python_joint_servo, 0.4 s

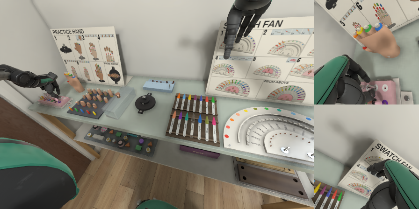R joints 111 17 -69 83 -120 97 -121, 602 4 257, 0 0 -100, 100 0 0, 96, tips 15 -12 123, 21 106 124, 4 106 125, -13 107 122, -28 104 102. L joints 32 116 -55 84 90 -23 28, 383 757 49, -4 19 -98, -79 -60 -9, 8, tips 15 -29 124, 15 -62 126, 6 -43 73, -10 -40 64, -22 -39 58. Torso joints 163. Camera 181 37 404, 61 35 -71, 40 -91 -10
right.servo_j([1.931, 0.293, -1.204, 1.449, -2.090, 1.690, -2.110])
right.gripper.move(0.096)
right.move_thumb(0.015, -0.012, 0.123)
right.move_index(0.021, 0.106, 0.124)
right.move_middle(0.004, 0.106, 0.125)
right.move_ring(-0.013, 0.107, 0.122)
right.move_little(-0.028, 0.104, 0.102)
left.servo_j([0.551, 2.026, -0.968, 1.466, 1.575, -0.402, 0.497])
left.gripper.move(0.008)
left.move_thumb(0.015, -0.029, 0.124)
left.move_index(0.015, -0.062, 0.126)
left.move_middle(0.006, -0.043, 0.073)
left.move_ring(-0.010, -0.040, 0.064)
left.move_little(-0.022, -0.039, 0.058)
torso.move(0.163)

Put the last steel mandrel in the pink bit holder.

right.servo_j([1.931, 0.294, -1.204, 1.451, -2.090, 1.690, -2.109])
left.servo_j([0.624, 2.080, -0.953, 1.489, 1.679, -0.473, 0.365])
left.gripper.move(0.005)
left.move_thumb(0.015, -0.031, 0.124)
left.move_ring(-0.010, -0.040, 0.065)
left.move_little(-0.022, -0.039, 0.059)
